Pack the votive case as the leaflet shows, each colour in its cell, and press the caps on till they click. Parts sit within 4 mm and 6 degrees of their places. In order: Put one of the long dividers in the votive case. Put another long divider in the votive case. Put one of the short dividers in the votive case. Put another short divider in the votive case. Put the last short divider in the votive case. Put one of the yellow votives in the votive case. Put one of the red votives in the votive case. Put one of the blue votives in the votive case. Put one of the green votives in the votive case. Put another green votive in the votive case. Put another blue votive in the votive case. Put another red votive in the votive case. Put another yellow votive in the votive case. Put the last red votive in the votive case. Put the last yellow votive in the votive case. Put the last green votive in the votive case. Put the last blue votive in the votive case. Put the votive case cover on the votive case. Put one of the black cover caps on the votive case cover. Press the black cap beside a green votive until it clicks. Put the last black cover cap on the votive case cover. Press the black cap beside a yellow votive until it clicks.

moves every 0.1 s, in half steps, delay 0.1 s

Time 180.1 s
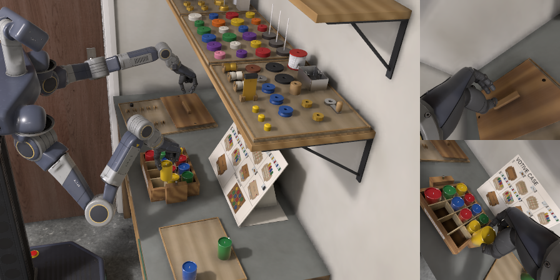C534 R471763590500600499574500567025t515519624i515572626m506545563r490542556l478542551e423772534 L486774747500600500406500467016t515468624i523437625m506438625r490460566l479461560e386736719

R452500596503468501500
R453508593500468500500
R457520587500470500500
R467536566502482499500
R478548542502494499500
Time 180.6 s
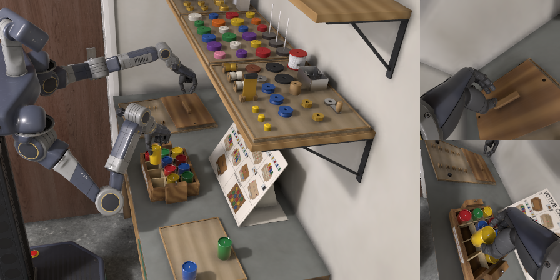C534 R459765616500600499551501586025t515519624i515572626m506545563r490542556l478542551e427771545 L486774747500600500406500467016t515468624i523437625m506438625r490460566l479461560e386736719

R488532517
R495510503
hold
hold
hold
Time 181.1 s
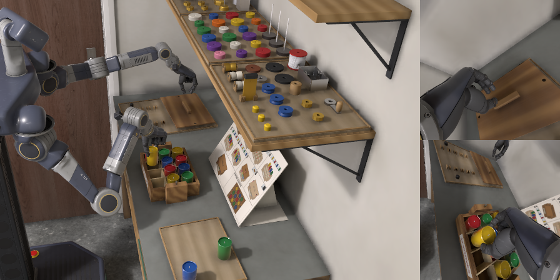C534 R456772622500600500548500588025t515519624i516572626m506545563r490542556l478542551e424775547 L486773747500600500406500467016t515468624i523437625m506438625r490460566l479461560e386736719

hold
R500498496
hold
R500496496
hold
hold
